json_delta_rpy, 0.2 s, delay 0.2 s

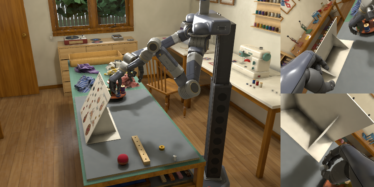R 602 85 132, 0 0 -100, 87 49 0, 9, tips 15 35 125, 24 61 125, 6 57 125, -10 40 61, -21 39 55. L 442 359 315, 0 0 -100, -97 26 0, 19, tips 15 -23 124, 15 -70 125, 7 -43 74, -10 -40 66, -21 -39 60. Base. Camera 309 1778 841, 7 -92 -39, -100 -7 -2

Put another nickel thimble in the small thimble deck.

{"right": {"position": {"x": 9.6, "y": -22.4, "z": 17.5}, "grip": 0.00, "little": {"little_x": -0.5, "little_y": 1.0, "little_z": -0.7}}}
